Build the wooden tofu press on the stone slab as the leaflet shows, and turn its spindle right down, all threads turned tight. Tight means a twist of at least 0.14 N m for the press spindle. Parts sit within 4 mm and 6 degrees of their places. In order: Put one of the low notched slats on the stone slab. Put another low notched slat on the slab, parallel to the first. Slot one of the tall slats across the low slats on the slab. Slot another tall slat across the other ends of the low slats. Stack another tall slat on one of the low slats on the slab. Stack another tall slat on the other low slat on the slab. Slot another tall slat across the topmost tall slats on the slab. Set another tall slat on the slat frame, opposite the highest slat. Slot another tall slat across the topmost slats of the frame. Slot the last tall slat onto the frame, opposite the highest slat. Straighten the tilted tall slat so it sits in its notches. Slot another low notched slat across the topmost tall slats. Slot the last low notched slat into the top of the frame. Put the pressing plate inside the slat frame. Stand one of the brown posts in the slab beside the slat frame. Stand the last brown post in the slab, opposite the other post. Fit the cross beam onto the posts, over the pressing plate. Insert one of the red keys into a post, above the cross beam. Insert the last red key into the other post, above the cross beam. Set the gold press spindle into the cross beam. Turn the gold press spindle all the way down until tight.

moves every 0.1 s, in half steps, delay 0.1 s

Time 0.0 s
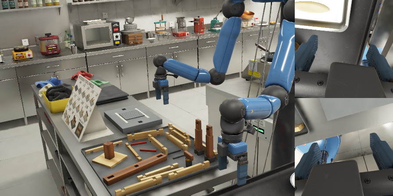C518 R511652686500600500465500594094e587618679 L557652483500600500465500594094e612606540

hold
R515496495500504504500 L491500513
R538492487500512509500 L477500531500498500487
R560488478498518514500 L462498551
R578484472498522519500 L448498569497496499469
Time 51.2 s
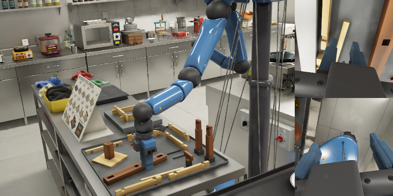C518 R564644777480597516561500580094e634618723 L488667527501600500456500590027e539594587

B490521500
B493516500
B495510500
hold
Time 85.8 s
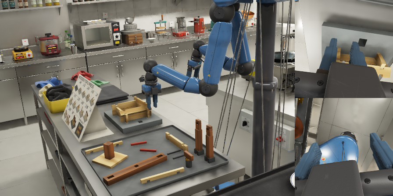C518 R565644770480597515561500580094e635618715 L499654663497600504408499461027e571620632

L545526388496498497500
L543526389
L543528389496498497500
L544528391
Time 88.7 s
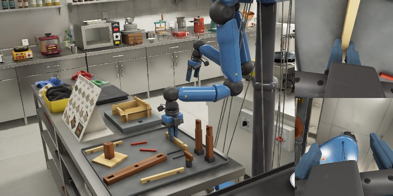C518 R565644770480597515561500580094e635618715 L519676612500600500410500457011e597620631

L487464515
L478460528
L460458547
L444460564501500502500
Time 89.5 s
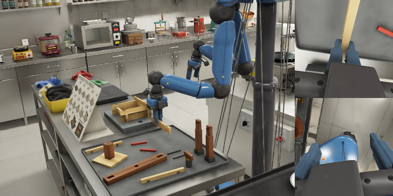C518 R565644770480597516561500580094e635618715 L498659636499600500410500457011e576620628

L422466592503500501500
L422470592
L423472594
L423476594
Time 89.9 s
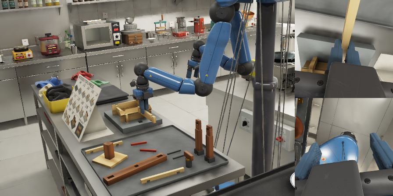C518 R565644770480597516561500580094e635618715 L481652656499600501410500457011e555616635

L423480594501500502500
L423482594
L423486594
L424490593500502500500
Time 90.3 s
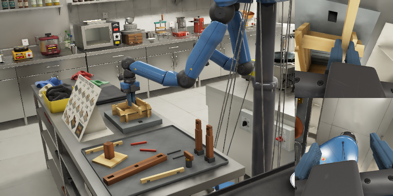C518 R565644770480597516561500580094e635618715 L464648677499600501410500457011e537606646

L431494588
L437498578500500500500
L451506561
L465514543
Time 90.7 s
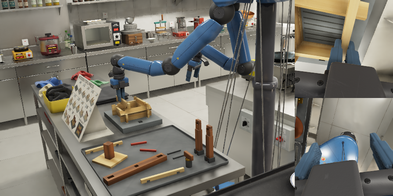C518 R565644770480597515561500580094e635618715 L451648694501600500409500458011e522590658

L481520525
L490522511
L496514502500500500500
L499504498
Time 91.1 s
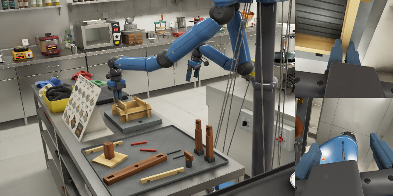C518 R565644770480597515561500580094e635618715 L448652698500600500409500458011e518584661

hold
hold
L500502500
L499506498
L499510498
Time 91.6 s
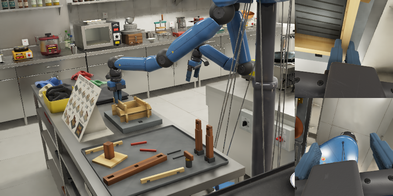C518 R565644770480597515561500580094e635618715 L448653698500600500409500458011e518584661

L500514500
L500514500
L500514500
L500514500
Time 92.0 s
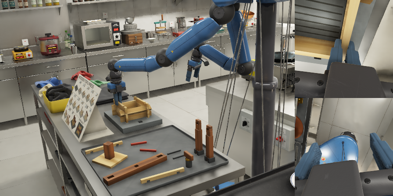C518 R565644770480597515561500580094e635618715 L448656698500600500409500458011e517583661

L500512500
hold
hold
hold
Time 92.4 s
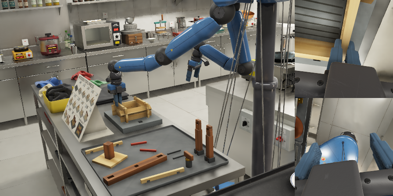C518 R565644770479597515561500580094e635618715 L448657698501600499409500458011e516582662

L500510500503500501516
hold
L499508498
L499504498
L499490498503502501500
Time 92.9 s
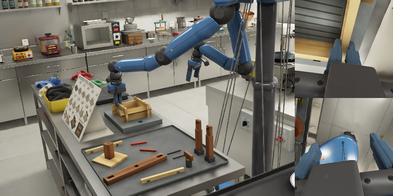C518 R565644770480597515561500580094e635618715 L448658698501600499409500458026e517582662

L501474497500506500500
L507466490493516499500
L512462483487526500500
L519466474479538497500
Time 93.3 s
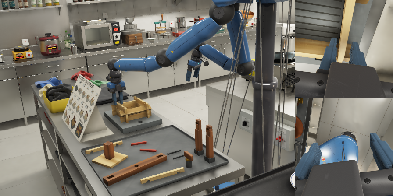C518 R565644770480597515561500580094e635618715 L448652696500600496406499466027e519585661

L522470467471550494497
L523472465470556492500
L528476465468554488500
L523480469472546487500
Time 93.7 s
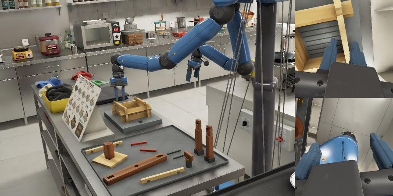C518 R565644770480597515561500580094e635618715 L453646689499597476400500504024e523589663

L518482476477536489500
L511490486488520493500
hold
hold
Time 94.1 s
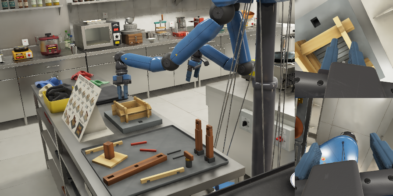C518 R565644770480597515561500580094e635618715 L457643685499593464404509525024e525590664

hold
L500500500
B501499500
B504491500
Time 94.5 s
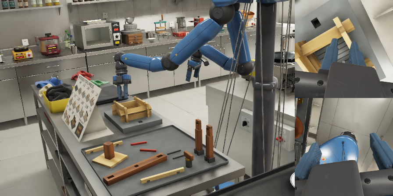C518 R565644770480597515561500580094e635618715 L456643685499593463404509525024e524590664

B509477499
L501500506498500501500 B515464499
L501500515 B518458499
B517460498
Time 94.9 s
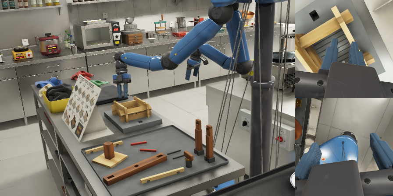C518 R564644781479597516561500579094e634618730 L456643696499593464403508525024e524590679

B513469498
B507484500
hold
hold
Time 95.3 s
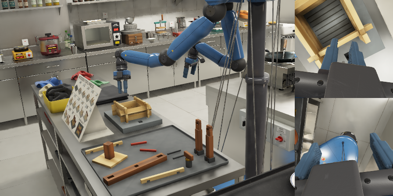C518 R563646797480597514561501579094e634618739 L455643713499592462404509525024e523590689

hold
hold
hold
hold
